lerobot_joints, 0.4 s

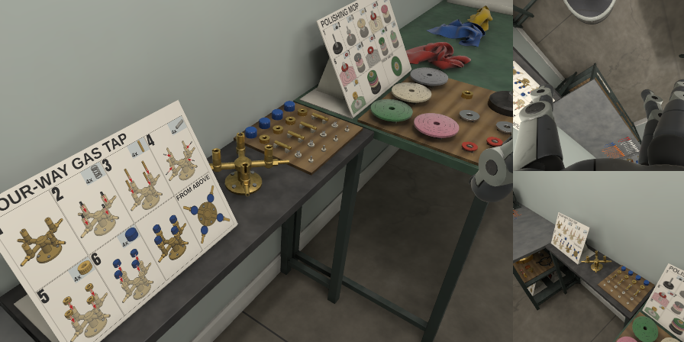R joints -8 25 10 46 -58 140 -129, 606 125 526, 0 0 -100, 0 100 0, 152, tips 0 -93 176, 30 125 157, 0 90 178, -30 125 157. Torso joints 699. Base. Camera 838 232 727, -22 -76 -61, -96 28 0
{"j1.pos": -7.8, "j2.pos": 25.3, "j3.pos": 9.6, "j4.pos": 46.1, "j5.pos": -58.2, "j6.pos": 139.8, "j7.pos": -128.8, "grip.pos": 100, "thumb_x.pos": 0.0, "thumb_y.pos": -92.6, "thumb_z.pos": 175.9, "index_x.pos": 30.3, "index_y.pos": 124.7, "index_z.pos": 157.0, "middle_x.pos": 0.0, "middle_y.pos": 90.2, "middle_z.pos": 178.2, "ring_x.pos": -30.3, "ring_y.pos": 124.7, "ring_z.pos": 157.0, "t1.pos": 699.4, "forward.pos": 0.0, "left.pos": 0.0, "turn_left.pos": 0.0}

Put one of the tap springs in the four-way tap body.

{"j1.pos": -7.6, "j2.pos": 25.2, "j3.pos": 9.6, "j4.pos": 46.2, "j5.pos": -58.1, "j6.pos": 139.8, "j7.pos": -128.9, "grip.pos": 100, "thumb_x.pos": 0.0, "thumb_y.pos": -92.3, "thumb_z.pos": 176.1, "index_x.pos": 30.3, "index_y.pos": 124.2, "index_z.pos": 157.6, "middle_x.pos": 0.0, "middle_y.pos": 90.1, "middle_z.pos": 178.2, "ring_x.pos": -30.3, "ring_y.pos": 124.2, "ring_z.pos": 157.6, "t1.pos": 699.4, "forward.pos": 86.0, "left.pos": -10.0, "turn_left.pos": -14.0}
